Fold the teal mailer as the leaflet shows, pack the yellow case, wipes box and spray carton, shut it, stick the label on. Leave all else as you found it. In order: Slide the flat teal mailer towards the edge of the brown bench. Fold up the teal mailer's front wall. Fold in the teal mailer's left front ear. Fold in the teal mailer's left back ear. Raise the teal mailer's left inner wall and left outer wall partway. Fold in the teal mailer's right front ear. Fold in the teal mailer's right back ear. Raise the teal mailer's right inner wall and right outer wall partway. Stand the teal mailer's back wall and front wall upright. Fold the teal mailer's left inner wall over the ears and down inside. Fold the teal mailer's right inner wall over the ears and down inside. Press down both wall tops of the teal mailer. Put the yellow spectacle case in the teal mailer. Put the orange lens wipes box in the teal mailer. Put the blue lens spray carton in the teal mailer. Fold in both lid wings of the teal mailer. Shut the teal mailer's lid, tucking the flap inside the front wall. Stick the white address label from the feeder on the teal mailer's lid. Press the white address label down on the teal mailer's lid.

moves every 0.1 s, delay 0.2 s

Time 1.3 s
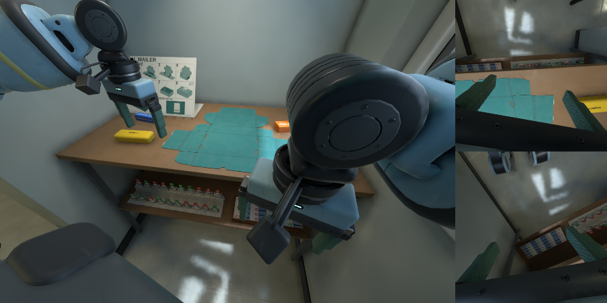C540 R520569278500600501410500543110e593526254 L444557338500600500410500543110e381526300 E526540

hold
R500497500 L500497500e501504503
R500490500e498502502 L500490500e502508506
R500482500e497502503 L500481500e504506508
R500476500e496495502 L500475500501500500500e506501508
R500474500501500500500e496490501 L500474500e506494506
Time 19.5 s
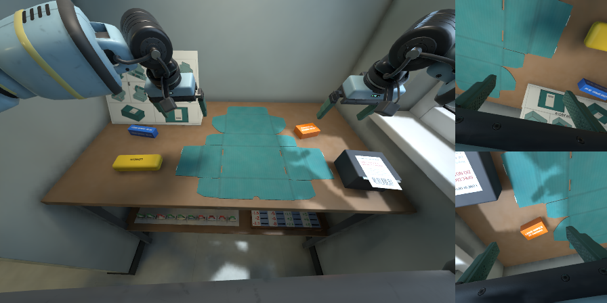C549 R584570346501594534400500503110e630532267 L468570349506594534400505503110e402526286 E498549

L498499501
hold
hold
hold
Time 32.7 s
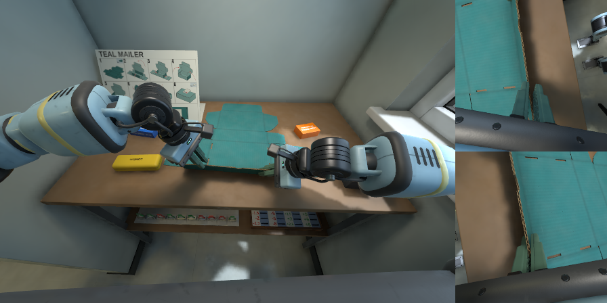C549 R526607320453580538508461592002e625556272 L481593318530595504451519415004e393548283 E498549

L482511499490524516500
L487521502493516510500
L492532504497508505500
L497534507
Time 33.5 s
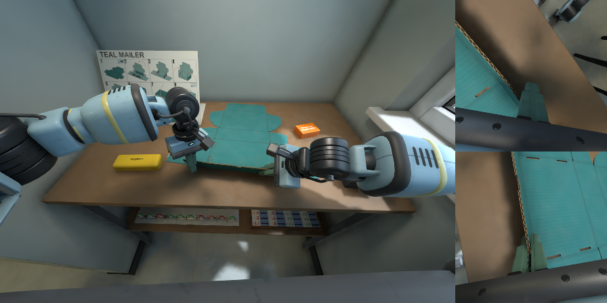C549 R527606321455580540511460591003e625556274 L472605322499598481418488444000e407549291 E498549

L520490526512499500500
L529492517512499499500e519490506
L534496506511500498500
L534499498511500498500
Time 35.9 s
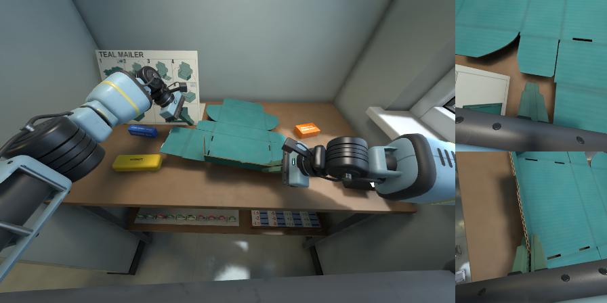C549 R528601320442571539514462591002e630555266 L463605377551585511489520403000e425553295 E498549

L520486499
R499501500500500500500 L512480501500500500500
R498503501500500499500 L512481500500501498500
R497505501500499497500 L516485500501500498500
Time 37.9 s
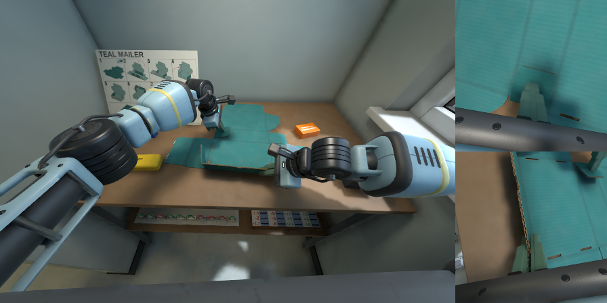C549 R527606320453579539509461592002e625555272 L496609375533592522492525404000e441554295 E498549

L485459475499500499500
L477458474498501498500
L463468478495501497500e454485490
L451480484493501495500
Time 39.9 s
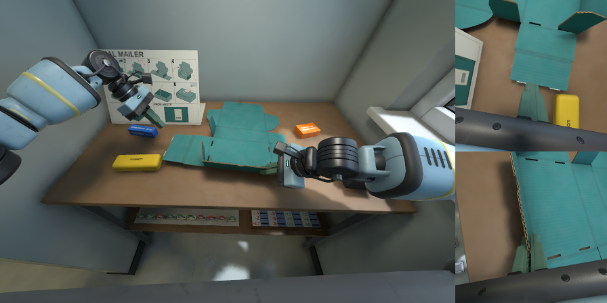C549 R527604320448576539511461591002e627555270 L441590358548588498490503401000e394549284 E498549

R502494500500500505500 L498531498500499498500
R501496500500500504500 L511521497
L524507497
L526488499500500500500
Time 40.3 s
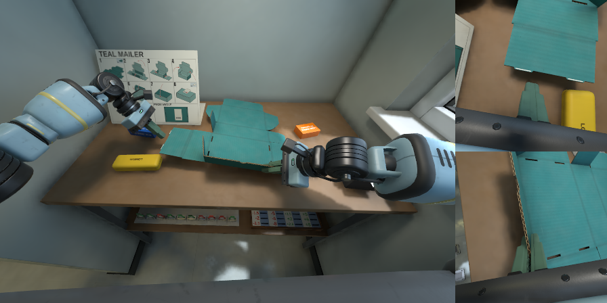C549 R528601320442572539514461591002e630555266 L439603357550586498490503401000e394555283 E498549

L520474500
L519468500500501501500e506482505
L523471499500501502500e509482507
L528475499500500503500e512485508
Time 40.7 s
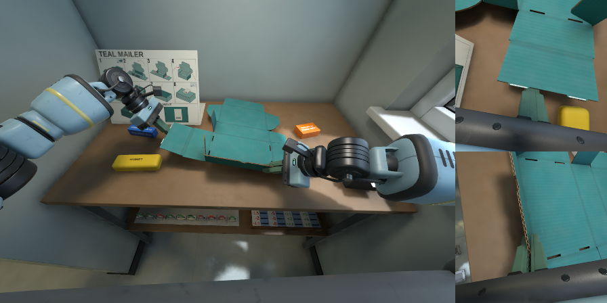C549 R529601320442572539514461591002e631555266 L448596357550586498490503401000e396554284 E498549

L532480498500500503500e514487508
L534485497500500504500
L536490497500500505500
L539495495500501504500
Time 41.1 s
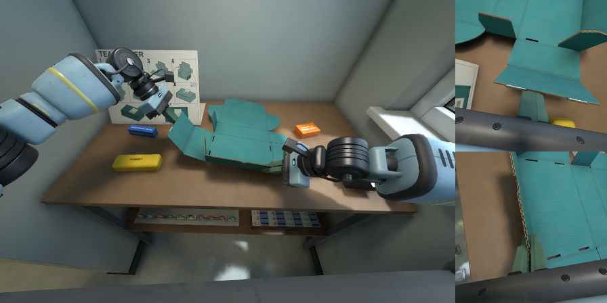C549 R529602320443572539515462591003e631555266 L459586357546589498491503401000e401547287 E498549

L538497496501501504500
L536501497501500504500
L536507497500500504500
L534512497500500504500
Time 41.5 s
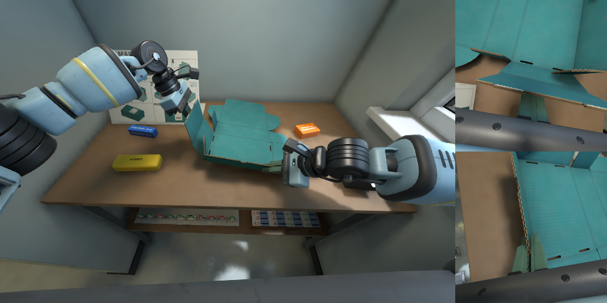C549 R528601320441570540515461591002e631555266 L475584355540592499489503401000e409544291 E498549

L532513496501500505500
L520510497
L506503498
R498501500501500500500 L487483495
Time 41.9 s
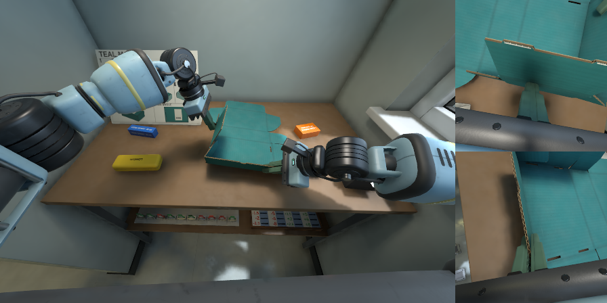C549 R528602320443572539514462591003e630555266 L489589354534594499489503401000e420544294 E498549

R497504500500500498500 L471463489500500499510
R498507500499500496500 L465455480504500497508
R498507500499500495500 L468463472508500496527
R498505500500500495500 L479480469513500496500
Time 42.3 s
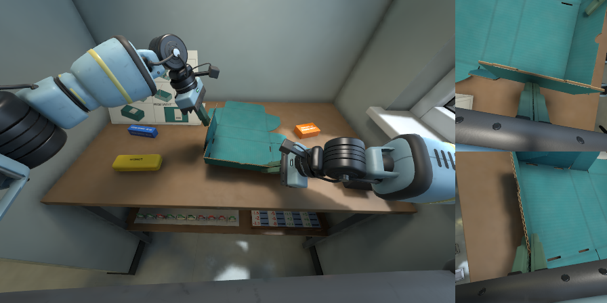C549 R528602320444573539513461591002e630555267 L482579350534594500490504401008e415541293 E498549

R499504500500500496500 L491495470517500495500
R500504500499500497500 L497504469519501495500
R499504500499500497500 L505513467516501496508e470508479
R499505500499500495500 L516529466510501497500e484511488
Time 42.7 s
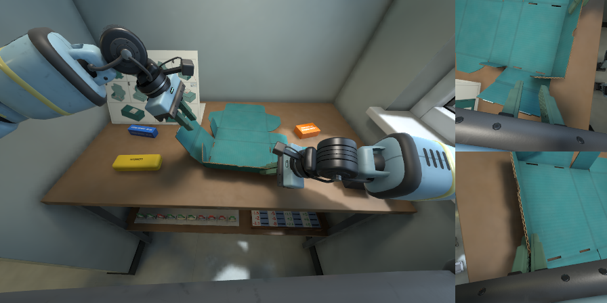C549 R527605320449577539511460591002e627556270 L474572337541589521491526404027e393539283 E498549

R499505500 L526542468504501498505e498518499
R500505500499500497500 L531549472
L526539481
L512519491500500500500
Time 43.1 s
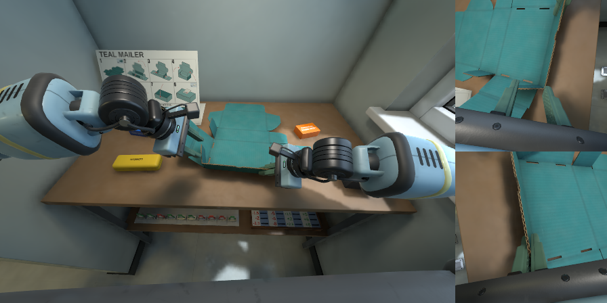C549 R526606320451578539510461591003e626556272 L482585324544584532491539408040e385544278 E498549

R500502500 L502504498
hold
hold
L505509504500500500495
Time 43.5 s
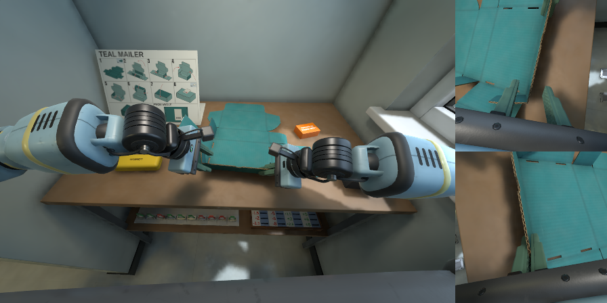C549 R526606320452578539510461591002e626556272 L487593320544584532491539408040e389550280 E498549

L509518507500501500491
L511522509
L511521509500500500495
L512521509500500500500
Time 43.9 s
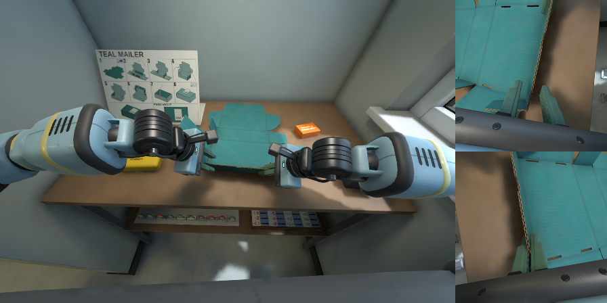C549 R526606320452578539510461591002e625556272 L489598322544584531490539408031e391552281 E498549

L511520508500501500474
L507512505
hold
hold
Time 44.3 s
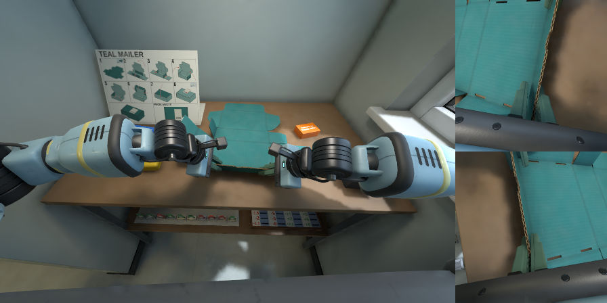C549 R526606320452578539510461591003e625556272 L494606325544584530489539408006e396557284 E498549

hold
hold
R500502498499499497517
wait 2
R500500500500499499500
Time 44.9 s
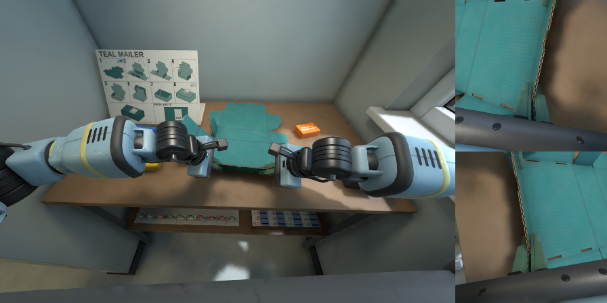C549 R527606320453579539510460591004e625556272 L494606325545584530489539409003e396558284 E498549

R502496499
R516475492e513482487
R529456486499498498494
R527466485494487491500
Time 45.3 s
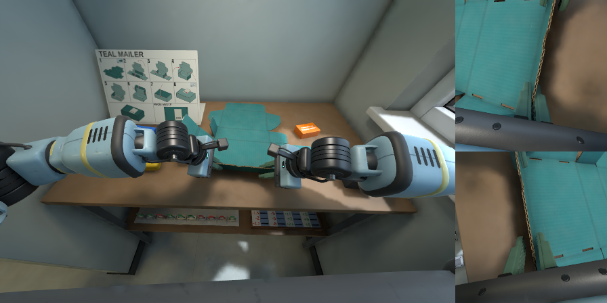C549 R527606320453580538508461592019e625556272 L494606325544584531489539409003e397558284 E498549

R518487488487476484496
R514498491484470480500
R516500491484468479497
R517501491484468479500 L500500500
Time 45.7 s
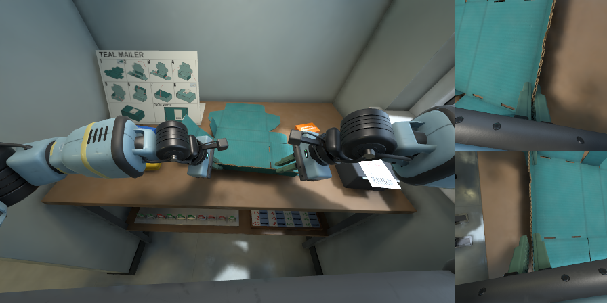C549 R537594314459588524488469594009e630546268 L494606326544584531489539409003e396558284 E498549

R517502492484470480495
R514511496487476484500e478496521
R512521500492484489500e484501514
R508532503496492494500
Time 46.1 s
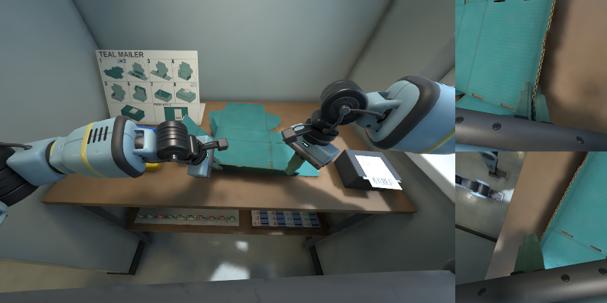C549 R544594311485598488442501581000e620542279 L494606326544584531489539409003e397558284 E498549

R504534507
R506519516502500500500
R510503527505501499500
R506496534507501499500
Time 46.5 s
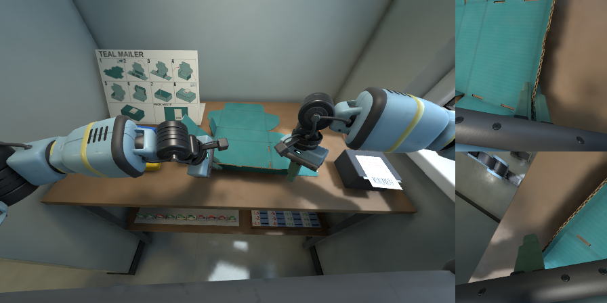C549 R548604312498598479431513571000e615544283 L494606326544584531490539409003e397557284 E498549

R497493535510501498500
R485491530511501498500
R475492523511501499500
R469496513511500499500e481493512
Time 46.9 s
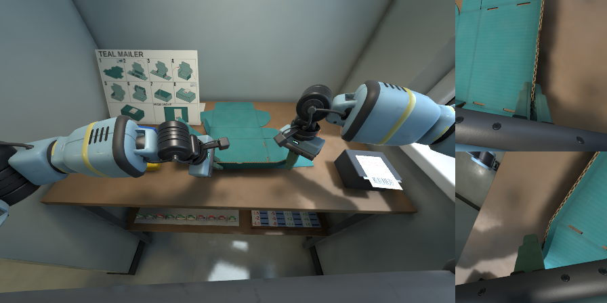C549 R548603323499599489431507572000e612543285 L494606326543584532492539408005e397558284 E498549

R467500504511500499500e481494511
R471502497508500500500
R478504493504500500500
R488504494502500500500
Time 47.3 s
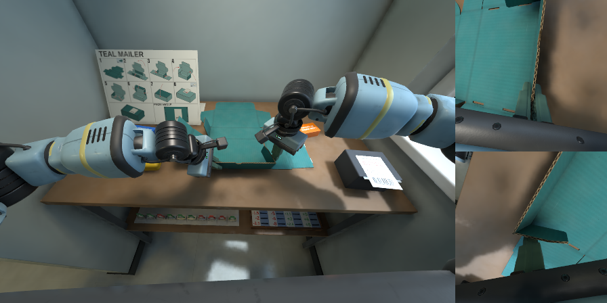C549 R537601329501600505431497572000e604541290 L494606326545584532492539408004e396558284 E498549

R497498498
R505476507
R511457517500502502500 L500501500
R521464527500510507500 L499499500500500500500
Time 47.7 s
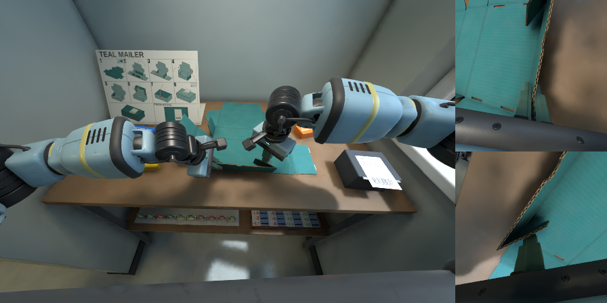C549 R531602328501600509431494572000e601542292 L494606326546583531491539409003e396558283 E498549

R532485535499518513500 L498496500499500498500
R538500540499523517500 L499493501499500496500
R540505542500525519500 L499493501500500495500
R541507543500526520500e522513484 L498494500500500494500
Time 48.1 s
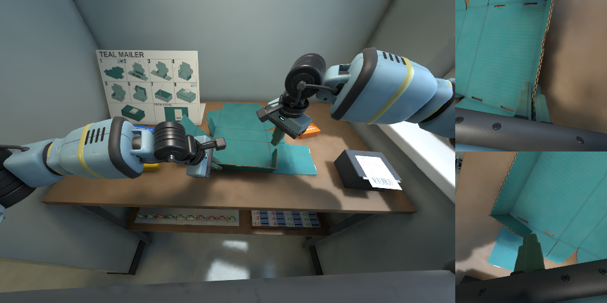C549 R539589338493599509442488581000e607538289 L494606326547583531491539408003e395558283 E498549

R541507543500526520500 L498493500499500494500
R541507544500526519500 L498493501499500494500
R539512541500524518500 L499494501499499494500
R527534525501515515500 L499496500
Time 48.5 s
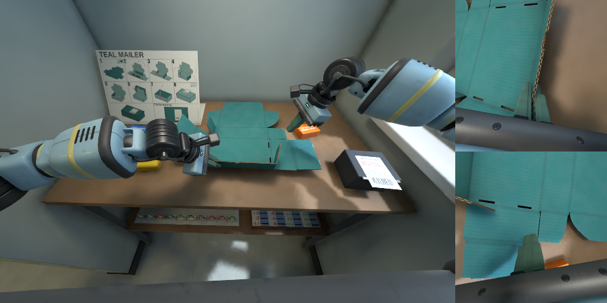C549 R556591357468594515481478596000e615544283 L493603326553579530493539408003e392559281 E498549

R511554507501504510500
R491544500501499505500
R476516502
R475493502
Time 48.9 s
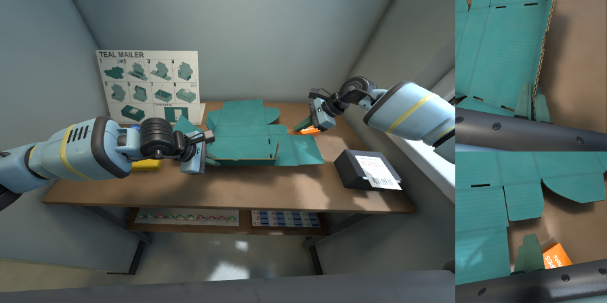C549 R568602368454586524508477597000e617554281 L493601326557577529496538408003e390559280 E498549

R484482502
R488479502501500501500 L501502500500500501500
R486483502501500502500 L502503500501500502500
R483488502501500502500 L503505500501501504500
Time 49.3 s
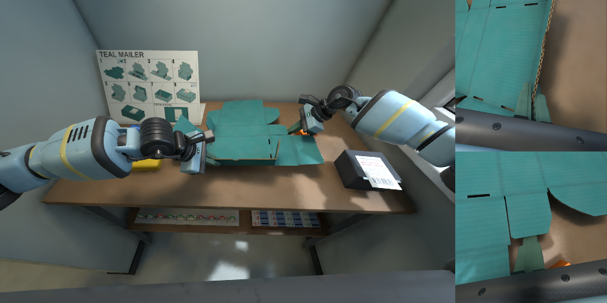C549 R560605369452584524508477597000e614555283 L493601326557577529496538408003e390559280 E498549

R481493502502501501500 L503506500501501505500
R481500502502502499500 L503507499501501505500
R481504502502502497500e493495506 L503508499501501506500e508495507
R480507502502502495500 L502507499501502506500
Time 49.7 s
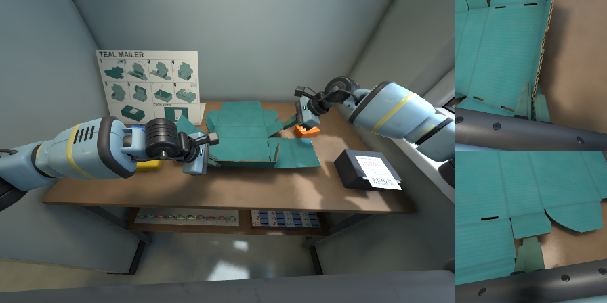C549 R553600370450582526509475596000e613554284 L493603326552580531495539408003e393559281 E498549

R479508503502502495500 L502506499500501505500
R479510503501502494500
R480510503499503492500 L501502500500501501500
R482511502499503491500 L500502500
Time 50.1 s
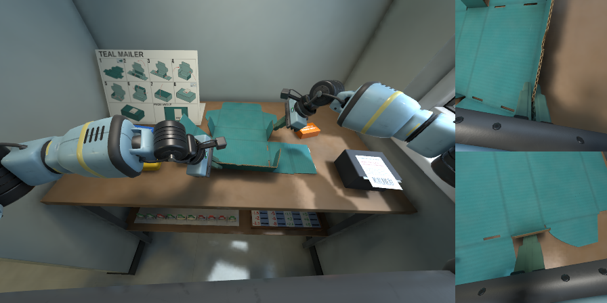C549 R545602371456585530511471595000e609552287 L494606326545583531491539408003e396557284 E498549

R485512502499503491500
R491512502499502493500
R495509501499501495500
hold
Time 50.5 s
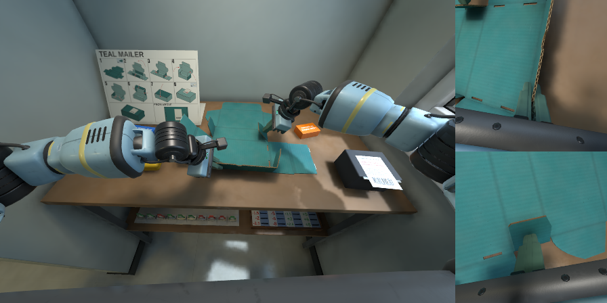C549 R537607371468590531511471595000e600551292 L494606326546583531491539409003e396557284 E498549

R500498498
R502479487
R503460475
R509452468499500501500
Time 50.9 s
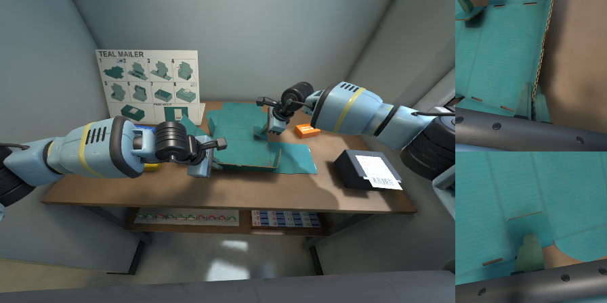C549 R536608371472591530511471595000e598550293 L494606326546583531491539409003e396557284 E498549

R518457467498500502500
R533470471495499505500
R546482474493499507500e539495469
R553487477492499508500
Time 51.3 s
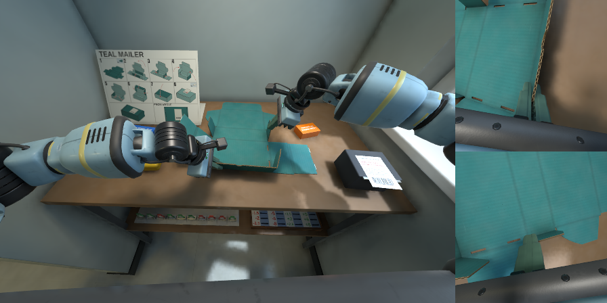C549 R540591359471591530511472595000e610542287 L494606326546583531491540409003e396557284 E498549

R554488478492498508500
R554490477492498508500
R550490479493499508500
R531494487495499505500
